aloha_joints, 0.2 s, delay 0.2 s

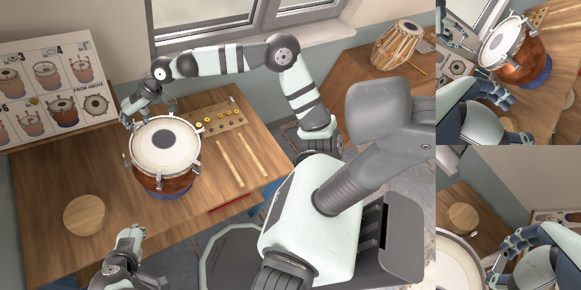R joints 139 9 30 80 7 -33 -40, 596 -49 364, -1 -1 -100, 70 72 -1, 30, tips 13 18 105, 20 61 106, 5 59 105, -8 36 46. L joints 149 73 51 123 57 -29 -88, 397 243 322, -3 -1 -100, -51 86 0, 43, tips 13 -12 105, 20 -67 105, 5 -67 105, -8 -34 55. Torso joints 716. Base. Camera 246 316 1012, 13 -54 -83, -90 -42 13
[2.602, 1.276, 0.892, 2.152, 1.002, -0.504, -1.533, 0.54, 0.013, -0.012, 0.105, 0.020, -0.067, 0.105, 0.005, -0.067, 0.105, -0.008, -0.034, 0.055, 2.426, 0.164, 0.516, 1.401, 0.114, -0.582, -0.704, 0.37, 0.013, 0.018, 0.105, 0.020, 0.061, 0.106, 0.005, 0.059, 0.105, -0.008, 0.036, 0.046, 0.716, 0.000, 0.000, 0.000]

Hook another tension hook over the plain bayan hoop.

[2.603, 1.276, 0.893, 2.154, 1.002, -0.504, -1.531, 0.53, 0.013, -0.012, 0.105, 0.020, -0.068, 0.105, 0.005, -0.068, 0.105, -0.008, -0.033, 0.055, 2.299, 0.038, 0.565, 1.190, 0.056, -0.673, -0.732, 0.19, 0.014, 0.029, 0.102, 0.019, 0.052, 0.104, 0.005, 0.055, 0.103, -0.008, 0.035, 0.047, 0.716, 0.000, 0.000, 0.000]
